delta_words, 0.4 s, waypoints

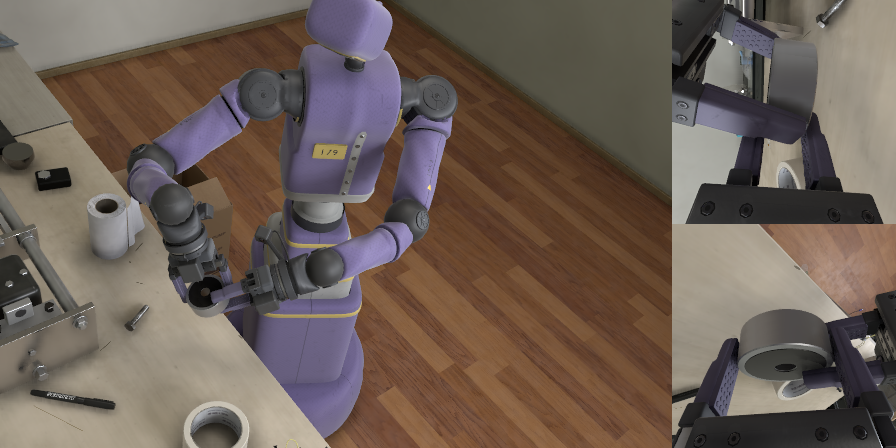R -61 948 798, 36 92 -14, 93 -36 4, 67. L -35 947 778, -90 38 -22, 34 92 19, 26. Camera 1063, 11 69 72, 99 -16 0

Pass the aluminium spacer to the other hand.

R right 0 open 1 L up 1 tipaway 0 close 26
